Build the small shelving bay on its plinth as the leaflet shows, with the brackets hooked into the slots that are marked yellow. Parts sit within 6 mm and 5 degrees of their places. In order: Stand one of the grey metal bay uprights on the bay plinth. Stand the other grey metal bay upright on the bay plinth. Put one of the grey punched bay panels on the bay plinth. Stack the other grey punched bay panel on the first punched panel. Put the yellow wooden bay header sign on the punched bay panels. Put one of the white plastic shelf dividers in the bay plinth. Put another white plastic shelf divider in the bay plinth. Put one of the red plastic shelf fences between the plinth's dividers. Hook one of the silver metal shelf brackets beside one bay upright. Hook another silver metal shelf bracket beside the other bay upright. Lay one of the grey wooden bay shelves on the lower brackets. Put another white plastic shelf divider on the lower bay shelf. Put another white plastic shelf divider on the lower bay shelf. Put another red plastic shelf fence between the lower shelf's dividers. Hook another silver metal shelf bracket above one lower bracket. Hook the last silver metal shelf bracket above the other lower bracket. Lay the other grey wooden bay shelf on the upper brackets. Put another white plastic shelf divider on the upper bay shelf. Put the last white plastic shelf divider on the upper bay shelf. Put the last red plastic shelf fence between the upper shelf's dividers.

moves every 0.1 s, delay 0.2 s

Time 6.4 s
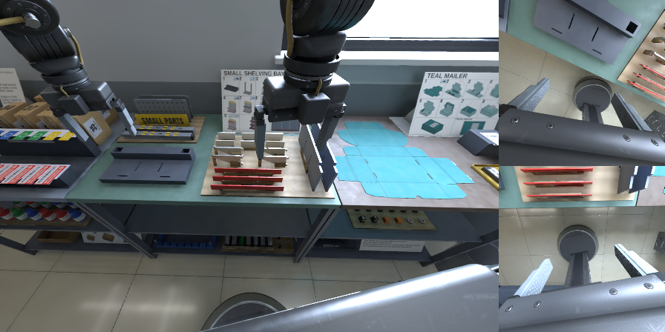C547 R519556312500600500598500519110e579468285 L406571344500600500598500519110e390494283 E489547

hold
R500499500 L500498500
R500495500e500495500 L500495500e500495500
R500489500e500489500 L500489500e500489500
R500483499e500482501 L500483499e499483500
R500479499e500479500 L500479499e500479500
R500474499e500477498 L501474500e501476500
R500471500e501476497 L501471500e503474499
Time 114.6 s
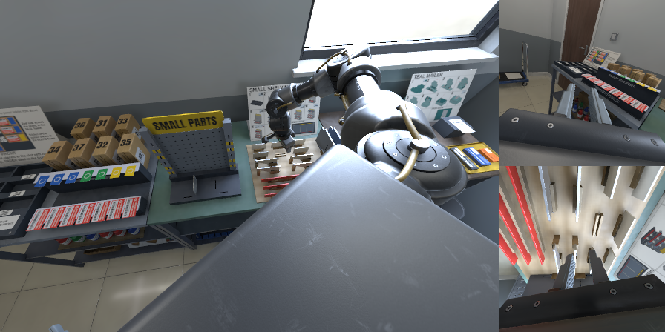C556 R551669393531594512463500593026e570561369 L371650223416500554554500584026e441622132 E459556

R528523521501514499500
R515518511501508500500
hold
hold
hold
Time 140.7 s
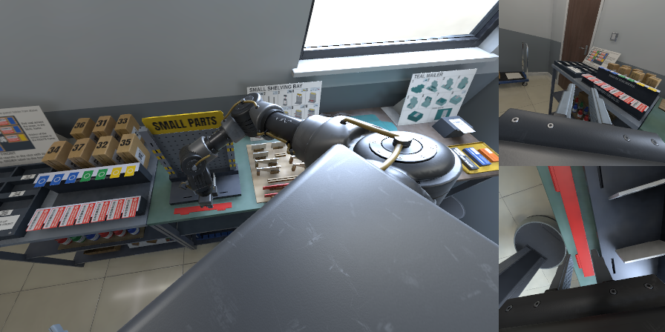C556 R456685326499600500489500599033e501586354 L371650223416500554554500584026e441622132 E459556

R499510500500500499500
R498520500
R499525499
R499522500
R500519500
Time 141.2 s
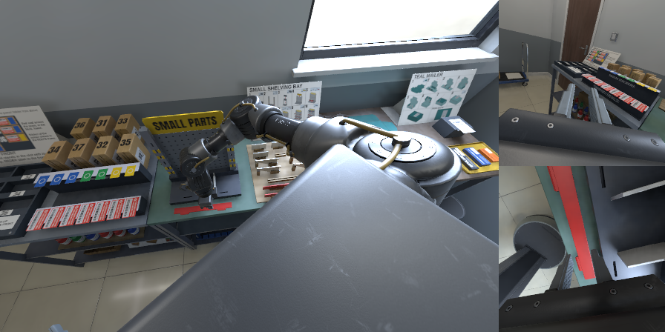C556 R455690325501600500489500599033e500590352 L371650223416500554554500584026e441622132 E459556

R500516501e498506495
R501512500
R500508500
R500505500
hold
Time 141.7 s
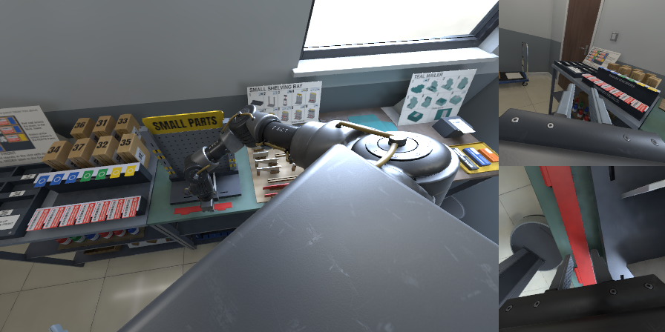C556 R455698325501600500489500599033e499594349 L371650223416500554554500584026e441622132 E459556

hold
R500500500500500500482
hold
hold
hold
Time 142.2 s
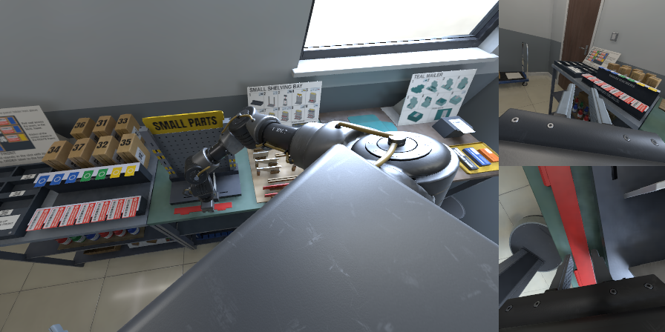C556 R455699325500600500489500599027e499594349 L371650223416500554554500584026e441622132 E459556

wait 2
R501490500 L506500511503503495500
R501479500 L512501522505506490500
R500472501 L518501533507509487500
R498471500499500501500 L521502538508510485500
R489467497497499506500 L523501542508510484500
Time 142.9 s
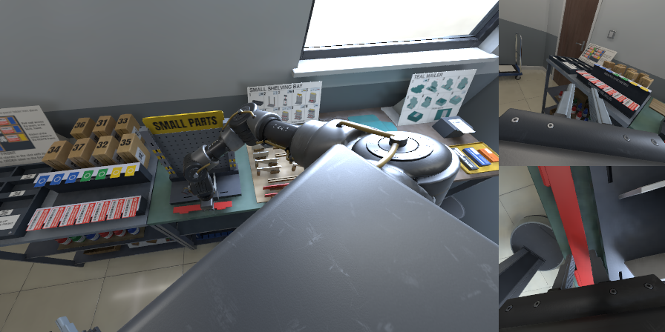C556 R456692326500600500489500599027e500590351 L375650231420506559559489580026e440623133 E459556

R477463495495499511500 L523501543508510485500
R462462492493499515500e508481513 L524501544508510485500
R451464491492499517500 L524501544508510485500
R445464490491498518500 L524501544508510484500
R447464491492498517500 L524501543508510484500e488511520
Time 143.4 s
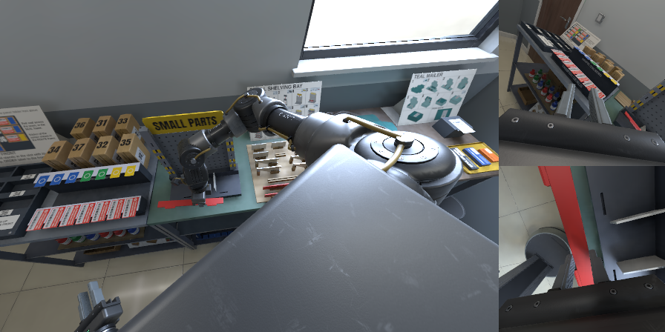C556 R442675323482598492487506599027e503582357 L386651252433515573565462567026e437628140 E459556

R453465492493498515500 L524501544508510484500
R462470494494498513500 L525501544508510485500
R478482496496499508500 L524500544508510485500
L524500544509510485500
L523500544509511484500
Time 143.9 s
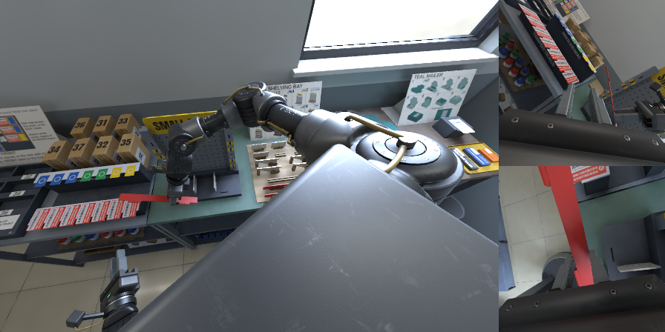C556 R422660319461590480481513597027e502579358 L398651273451519585561438549026e433634152 E459556

L522500543508511484500
R500500500 L520499543508510485500
L519500542508510485500
L515501540508510485500
L510501534507509487500
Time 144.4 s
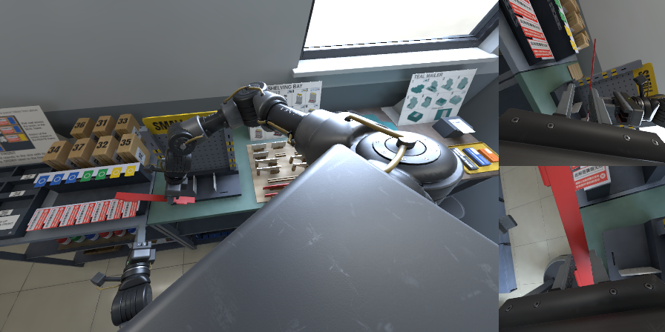C556 R421660319460590480481513597027e502579358 L409651295471516594548417529026e428639166 E459556

L505501521504506492500e487501517
Le492500507
L500500500
L500499499500500500500
hold
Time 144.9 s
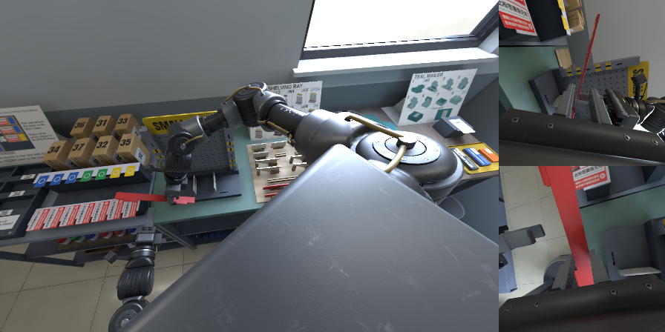C556 R421660319460590480481513597027e502579358 L411651304481513597540410520026e423639173 E459556

hold
hold
hold
L498501510
L497503521
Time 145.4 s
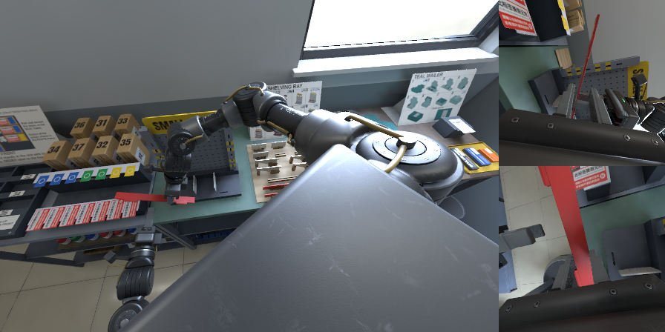C556 R421660319460590480481513597027e502579358 L411651304481513597540410520026e423639173 E459556

L496503529
L495504529
L495503524
L496503518
L498501510
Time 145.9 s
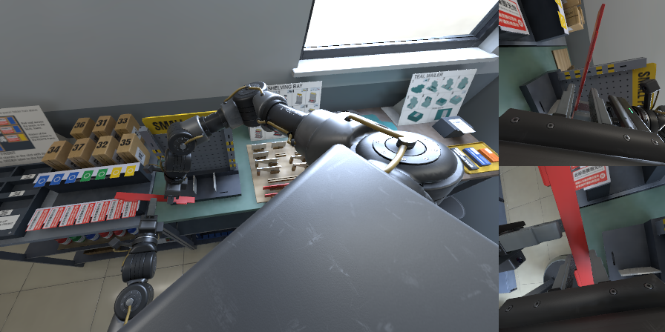C556 R421660319460590480482514597027e502579357 L409653316481513597540410520026e423641185 E459556

hold
L500500500
L500500500500500500474
hold
hold
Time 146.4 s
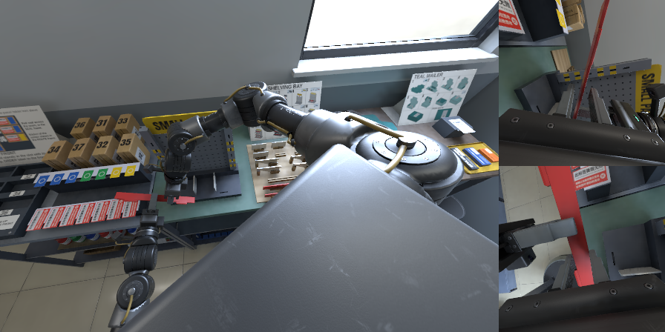C556 R421660319460590480481513597027e502579358 L409653319481513597540410520023e423641188 E459556

hold
hold
hold
R500500500500500500518
hold
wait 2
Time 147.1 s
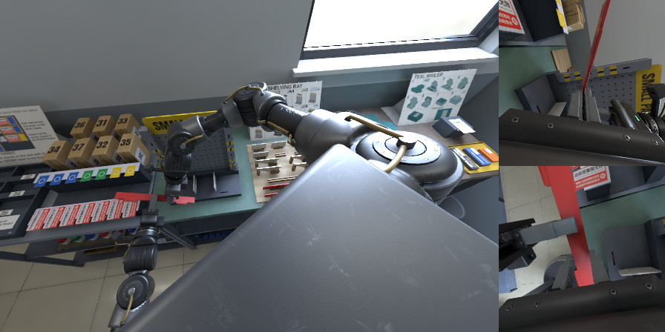C556 R421660319460590480481514597027e502579358 L409653319481513597540410520003e423641188 E459556

hold
hold
R503494501
R507484503
R511475506e510482511
R513472507e512480512
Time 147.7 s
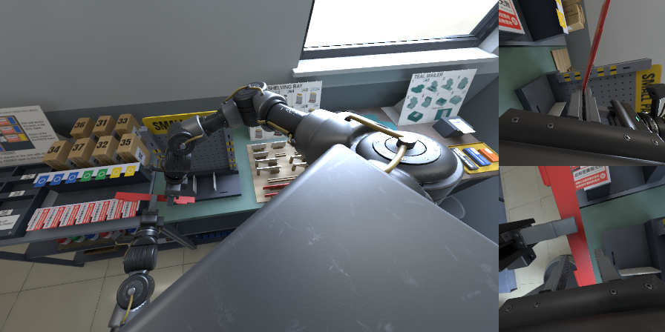C556 R422658319460590480481514597045e504578359 L409653319481513597540410520003e423641188 E459556

R511477505e510482510
R505487503e505491505
hold
R499500500
hold
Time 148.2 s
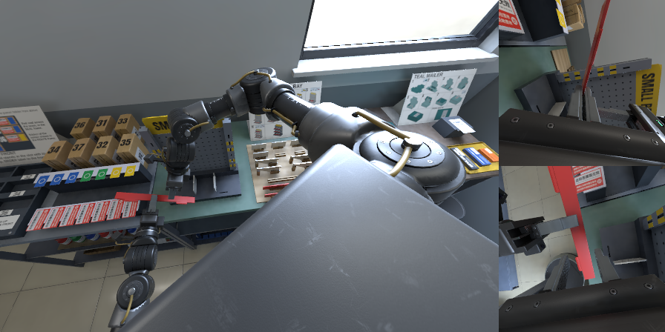C556 R426648322460590480481513597045e507572362 L409653319481513597540410520003e422641188 E459556

R502498499499500500483 L502499500501501500500
R509486494497501499500 L512498502505505500500
R518473489493502498500 L523497504509509500500
R530465487490503498500 L533495506512512499500
R541464490487504498500 L539494508513514499500
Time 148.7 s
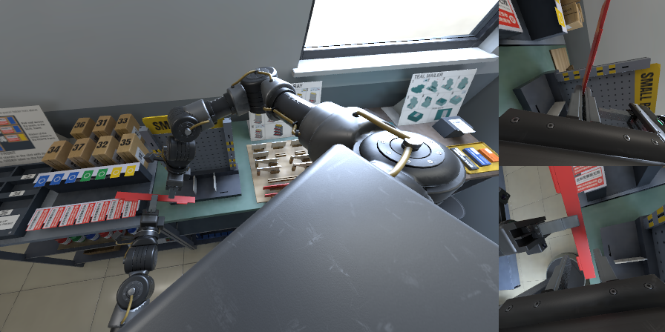C556 R429643320461589477483518597028e510569364 L413653320487508599540409512003e423641188 E459556

R551469498486505500500 L542493509514515499500e498500511
R556477507485505501500 L543493508515515499500e499500514
R558489514483505503500 L543494508515514499500e501500517
R557496518482504505500 L543494507514514499500e503500521
R555504521482504506500 L543494507514515499500
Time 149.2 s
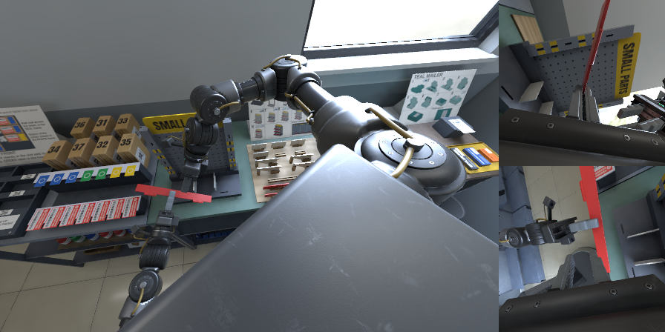C556 R450631319459583462490537592028e538567371 L430650323508486599538409484003e423642194 E459556

R552509523483504508500 L543493506514515499500
R550516525482504509500e573506483 L543494506515515499500
R547520525483504510500 L541494506514514499500
R537523520485503509500 L540494506514514499500
R526524513488502508500 L540494505514514499500
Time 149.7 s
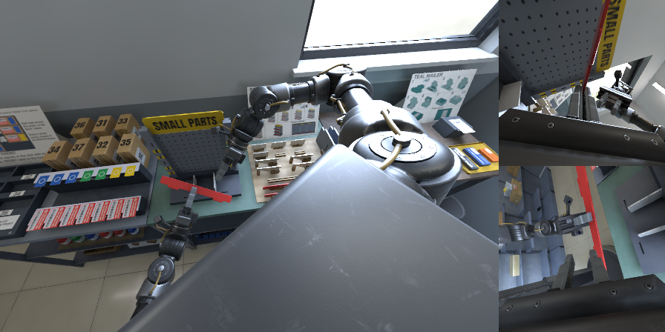C556 R476635330446563444490561578028e575571366 L451647326531463588529416454003e425641207 E459556

R513517505493501505500 L536495504513514499500
L528496503512512500500
R500501500 L516497501508508500500
L506498500
hold
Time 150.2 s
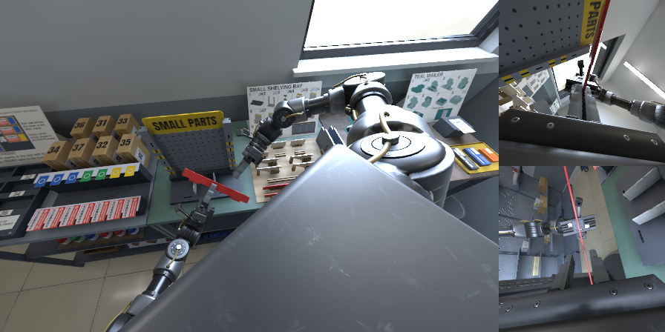C556 R485642334440549437485570569028e581575362 L468645328547445569516429432003e429637224 E459556

hold
L500500500
hold
hold
hold
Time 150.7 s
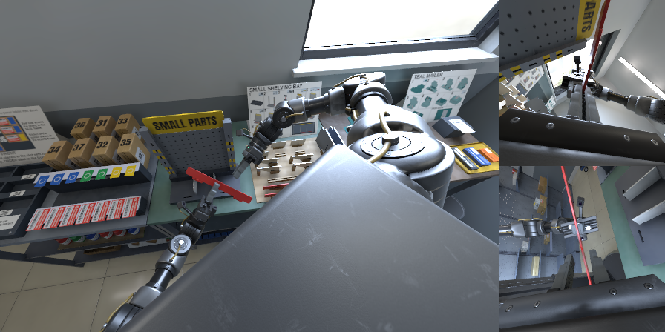C556 R485642335440549437485570570028e581575362 L469644328548444567515429431003e429637225 E459556

hold
L500500499
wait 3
R493505493
R486509486
R482513481
R482513482500500500500
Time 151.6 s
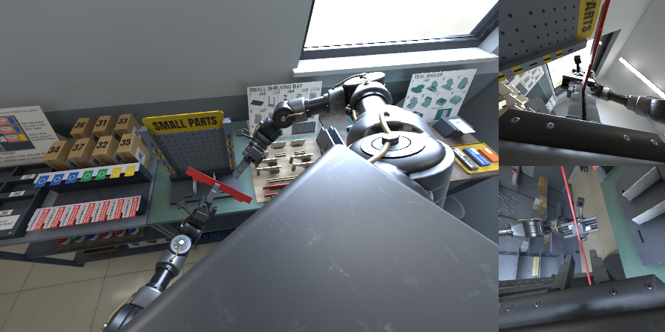C556 R484644333440549437485570570028e579577362 L469645328548444567515429431003e429637225 E459556

R485512484
R488509488
R493505493
hold
hold
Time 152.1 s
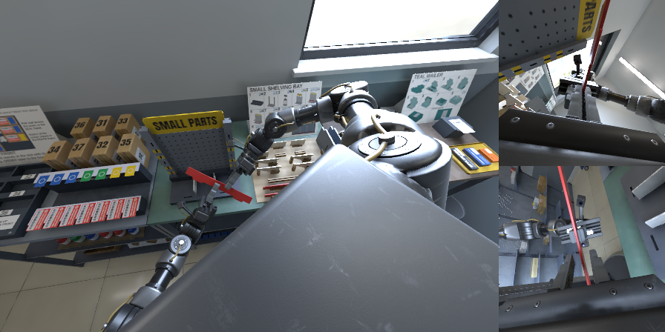C556 R476649326440549437485570569028e573582363 L469645328548444567515429431003e429637225 E459556

R501500500500500500472
hold
hold
hold
hold
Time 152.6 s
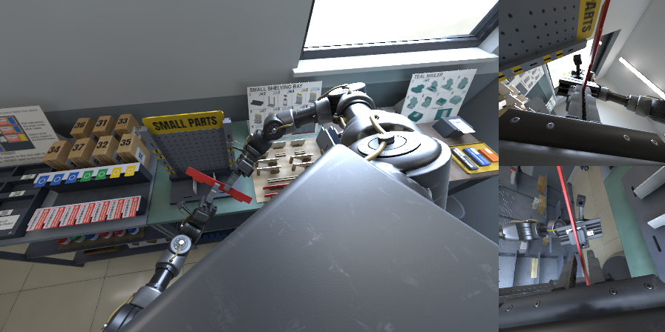C556 R476649325440549437485570569005e573582362 L469645328548444567515429431003e429637225 E459556

hold
hold
hold
L500500499500500500518
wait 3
L496503496
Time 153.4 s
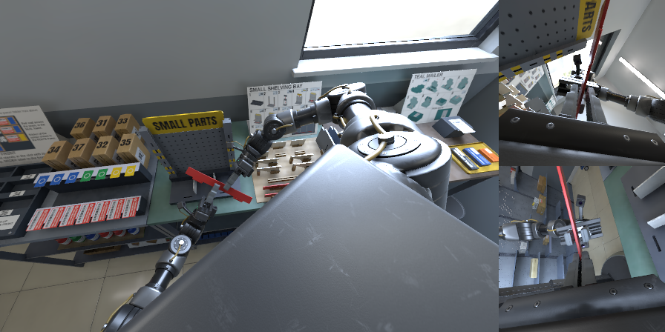C556 R476649325440549437485571569003e574582362 L469645328548444567515429431021e429637225 E459556

L491510488
L486516481
L485517478
L487514482
L493507490
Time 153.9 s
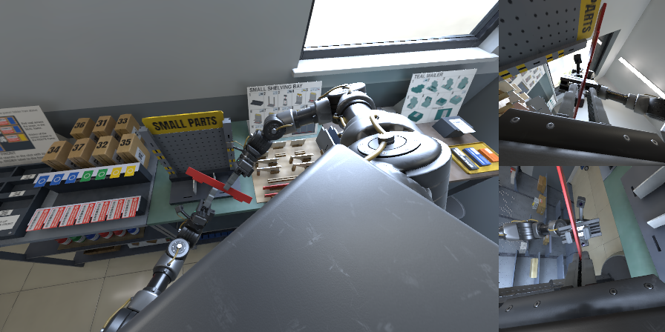C556 R476649325440549437485571569003e573582362 L466649323548444567515429431021e427638221 E459556

hold
hold
hold
hold
R496505500505499497500 L486503492496497500509
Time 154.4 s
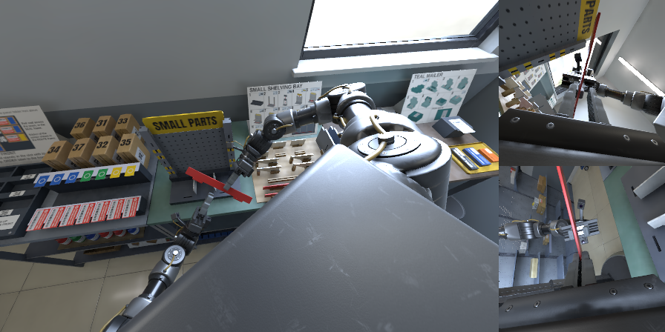C556 R476649325440549437485571569003e573582362 L463651320548444567515429431021e426639219 E459556

R492510500511497494500 L471506484492493500500
R487514499515496491500 L457508475487490500500
R485515498516496490500 L451506470486488500500
R484516498516496490500e465496509 L449504466485487500500e484499432
R485516499517496491500 L450502465484487500500
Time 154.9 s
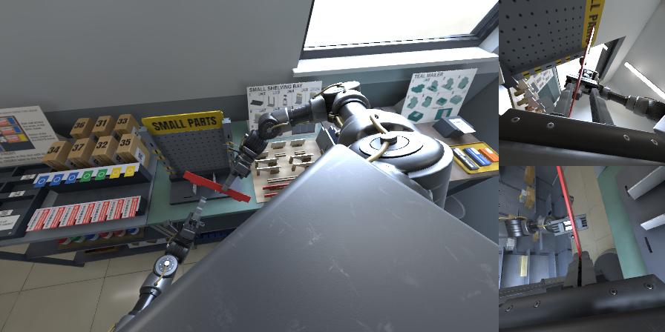C556 R473653325447563443488561578003e565582365 L452654313542453578521421442030e420641200 E459556

R484516501517496491500 L451500464484487500500
R484517503517496490500 L451499463484487501500
R482518505516496490500 L453496462485487501500
R481518507517496491500 L453495461485486501500
R481519511517496491500 L454494460485487500500
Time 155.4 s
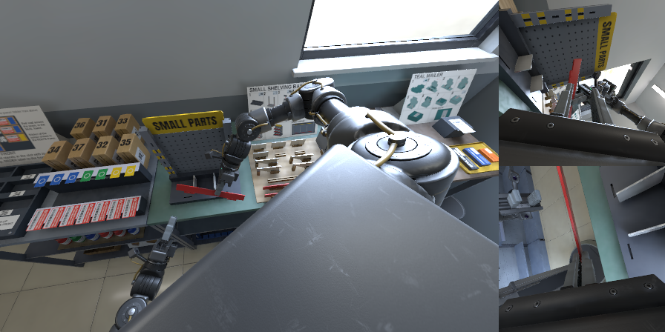C556 R464663326464585462490537592003e545581368 L425654294521480596533409474030e414635169 E459556

R481520515517497491500 L455493461485487501500e485473453
R483524519517497491500 L460492465486489501500
R483527521517497491500 L467493471489490501500
R486531522516497492500 L480495483494494500500
R490530521513497493500 L493498494
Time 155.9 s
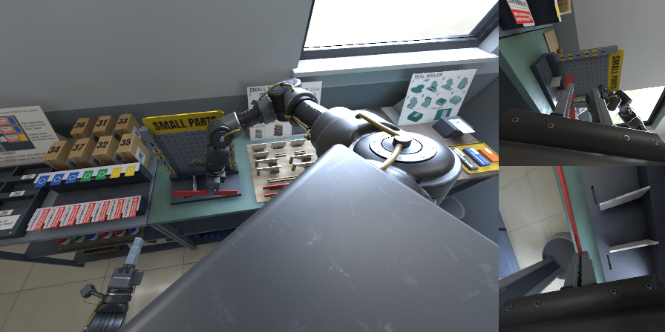C556 R455674334479597486488511599003e522582364 L404650276501505600536407504030e407623148 E459556

R496521514508498496500
Re490500496
R500501501501500500500 L501500500
hold
hold
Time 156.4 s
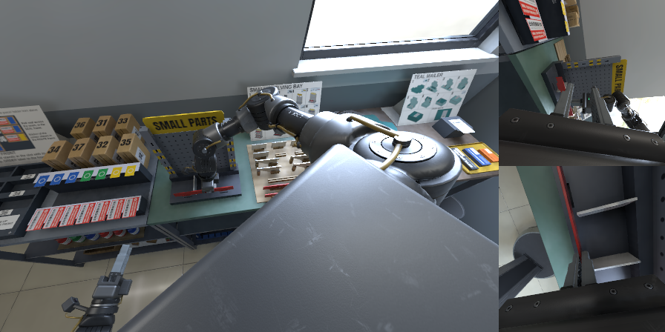C556 R453682339486599498486500599003e513584360 L402650274499506600536407506030e407622146 E459556

hold
hold
R501508501
R501515501
R501516500
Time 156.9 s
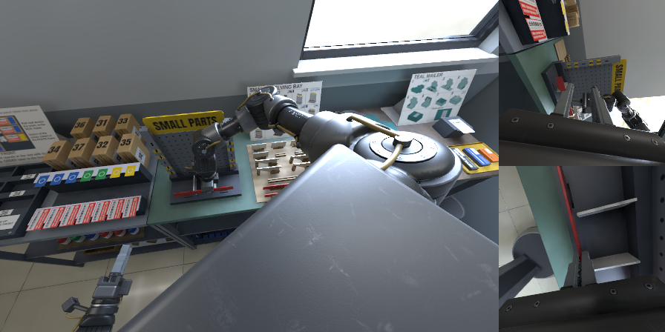C556 R452682339486599498486500599003e512585360 L402650274499506600536407506030e407622146 E459556

R499510500
R499508499
R500507500
hold
hold
